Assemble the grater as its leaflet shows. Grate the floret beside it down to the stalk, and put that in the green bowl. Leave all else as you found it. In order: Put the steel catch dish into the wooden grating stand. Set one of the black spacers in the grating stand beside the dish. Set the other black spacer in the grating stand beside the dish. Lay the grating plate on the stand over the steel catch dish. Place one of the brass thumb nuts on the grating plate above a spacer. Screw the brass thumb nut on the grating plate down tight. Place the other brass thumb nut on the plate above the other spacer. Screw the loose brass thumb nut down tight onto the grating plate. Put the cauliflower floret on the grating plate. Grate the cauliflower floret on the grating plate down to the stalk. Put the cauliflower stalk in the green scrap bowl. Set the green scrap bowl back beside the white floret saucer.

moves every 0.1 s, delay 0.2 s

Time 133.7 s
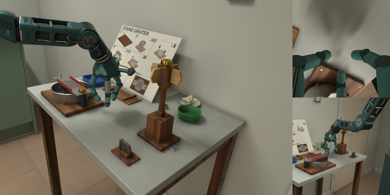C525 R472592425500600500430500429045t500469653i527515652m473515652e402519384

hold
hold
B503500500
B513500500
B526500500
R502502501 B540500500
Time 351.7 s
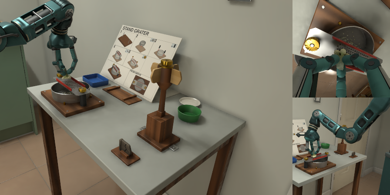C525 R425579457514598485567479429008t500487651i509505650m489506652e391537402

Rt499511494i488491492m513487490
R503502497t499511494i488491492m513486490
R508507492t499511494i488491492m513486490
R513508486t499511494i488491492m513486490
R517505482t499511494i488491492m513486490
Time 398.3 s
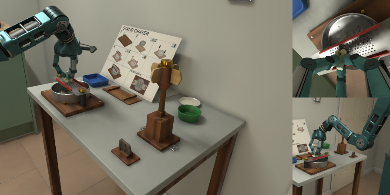C525 R429580452486598515471510405008t500487651i509505650m489506652e385545385

R514496486t499514492i490493494m514485489
R500503499t499514492i490493494m514485489
R488508511t499514492i490493494m514485489
R482505518t499514492i490493494m514485489
R481502520t499514492i490493494m514485489
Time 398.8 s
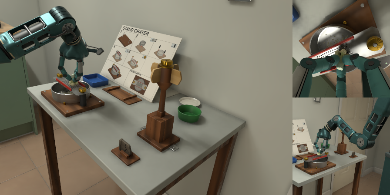C525 R436580445485598515471511405008t500487651i509505650m489506652e388545382

R480502521t499516491i488492492m516483487
R480500520t499518489i485490490m519482484
R482497518t499520487i482488487m522480481
R493497509t499521487i482488487m523480481
R507501494t499521487i481488487m523480480
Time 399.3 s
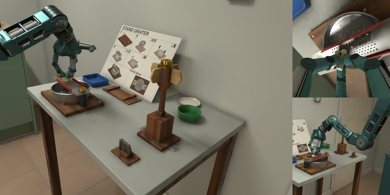C525 R426580455486598515471510405007t500488651i509505650m489506652e385545385

R518505481t499519489i483489489m521481483
R523504475t499515492i488492493m516483487
R524499475t499515491i488492493m516483487
R522494477t499515491i488492493m516483487
R513496486t499515492i488492493m516484488
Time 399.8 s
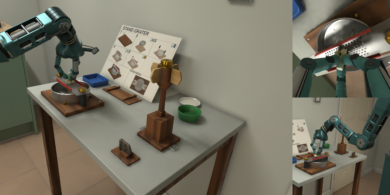C525 R433580448485598515471511405007t500488651i509505650m489506652e387545383

R500503499t499515492i489492493m515484488
R488507512t499515492i489492493m515484488
R482505518t499514492i489492493m515484488
R481502520t499514492i490493494m515484488
R480502521t499516491i487491492m517483486
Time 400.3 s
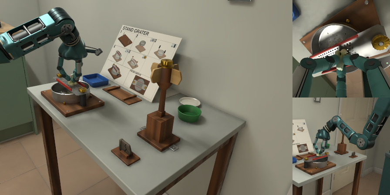C525 R433581448486598515471511405008t500487651i509505650m489506652e387545383

R481501520t499518489i485490490m520481484
R483497518t499521487i482488487m523480481
R492497509t499521487i482488487m523480480
R506501494t499518489i484490490m520481483
R518505481t499515492i489492494m515484488
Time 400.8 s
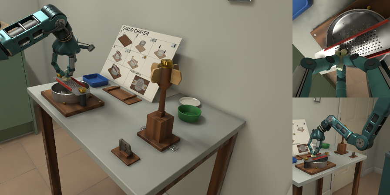C525 R425579456486598515471510405007t500488651i509505650m489506652e384545386

R523504475t499515492i489492494m516483488
R524499475t499515491i489492493m516483487
R523494476t499515492i489492493m515484488
R514497485t499516491i486491491m517483486
R500505499t499517490i486491490m518482485
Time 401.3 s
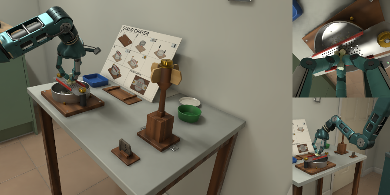C525 R434580447486598516471511405008t500488651i509505651m489506652e387545383

R488508512t499514493i490493494m514484489
R482505518t499513493i490493494m514485489
R480502520t499515492i489493494m515484488
R479503522t499517491i487491492m518482486
R481502521t499519489i484490490m520481483
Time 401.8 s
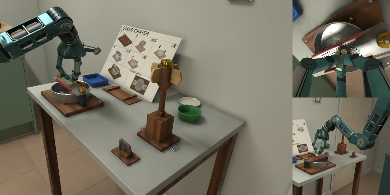C525 R432580449486598515471511405008t500487651i509505650m489506652e387545383

R483497518t499520488i483489489m521481482
R492497509t499519488i483489489m521481482
R506502494t499517490i486491491m518482485
R518505481t499512494i491494495m513485490
R522504475t499514493i491494495m514484489
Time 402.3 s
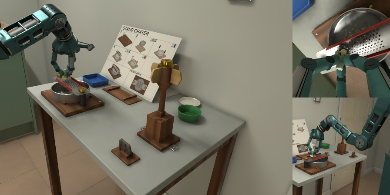C525 R426580455486598515471510405007t500488651i509505650m489506652e385545386

R523498475t499514492i491493494m514484488
R522494476t499514492i491493494m514484489
R517493483t499513492i491494494m513485489
R509496491t499513493i492494495m513485490
Rt499513493i492494495m513485490
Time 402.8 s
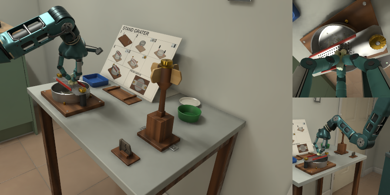C525 R436579444486598515471511405008t500487651i509505650m489506652e388545383

Rt499514492i490493494m514484488
Rt499514492i490493494m514484488
R497503504t499514492i490493494m514484488
R492508509t499514492i490493494m514484488
R486509514t499514492i490493494m515484488
R482505518t499514492i490493494m515484488
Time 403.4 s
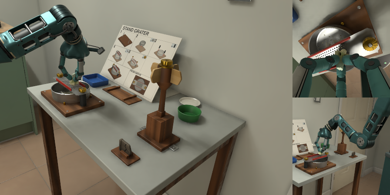C525 R437579443486598515471511405008t500487651i509505650m489506652e389545382

R480502520t499515491i488492492m516483487
R479503521t499518490i485490491m519482485
R481502520t499520487i482489488m522480481
R483497518t499522486i480487486m525479479
R493496509t499520488i483489488m522480481
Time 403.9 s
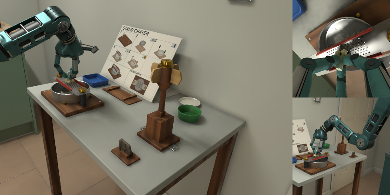C525 R429580452486598515471511405007t500488651i509505649m489506652e385545385

R507499493t499515492i488492493m517483487
R518504480t499515491i488492493m517483486
R523503475t499515492i488492493m517483487
R524499475t499515492i488492493m516483487
R522495477t499515492i488492493m516483487
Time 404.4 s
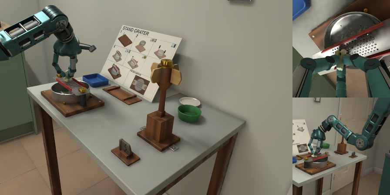C525 R428580453486598515471510405007t500488651i509505650m489506652e385545385

R513496486t499515491i488492493m516483487
R500503499t499515491i489492493m516483487
R489508511t499515492i489493494m515484488
R482506518t499514492i489493493m515484488
R481502520t499514492i489493493m515484488
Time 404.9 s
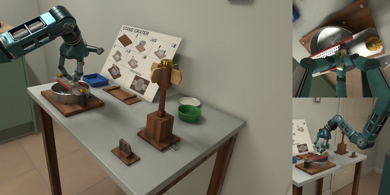C525 R436580445486598515471511405008t500488651i509505650m489506652e388545382

R480502521t499516491i487491492m518482486
R481500520t499519489i484490490m521481483
R482497519t499522486i480487486m524479478
R492497509t499522486i480487486m524479479
R506502494t499521486i481488486m524479479
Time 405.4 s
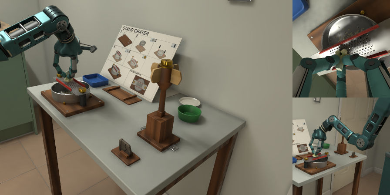C525 R427580454486598515471511405007t500488651i509505650m489506652e385545385

R518505480t499516491i487491492m518482485
R523503475t499514492i489492493m516483486
R524498475t499515491i488492493m517483486
R522494477t499516491i488492492m517483486
R514496486t499516491i488492492m517483486
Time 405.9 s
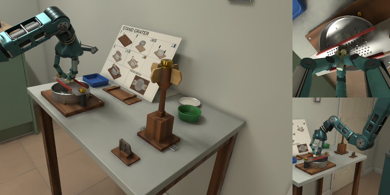C525 R432580449485598515471511405007t500488651i509505650m489506651e387545383

R500504500t499516491i488492492m517483486
R488508512t499515491i488492492m517483486
R482506518t499515491i488492492m517483486
R481501520t499515492i488492493m517483487
R479503521t499518490i485490491m520481484
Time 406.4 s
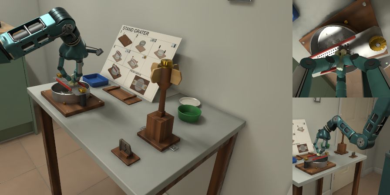C525 R435581446485598515471511405007t500488651i509505650m489506651e387545383

R480501520t499520488i482489489m523480481
R482497518t499522486i479487486m525479478
R492497509t499522486i480487486m525479478
R507501494t499517490i486491491m519481484
R518504480t499515492i489492493m516483487
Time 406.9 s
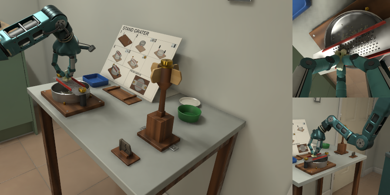C525 R425580455486598515471510405007t500488651i509505650m489506651e384545386

R523504474t499515491i489492493m517483486
R524499475t499515492i489492493m517483487
R522494477t499515492i488492493m517483487
R514496486t499515492i489492493m517483487
R501503499t499515492i489492493m516483487
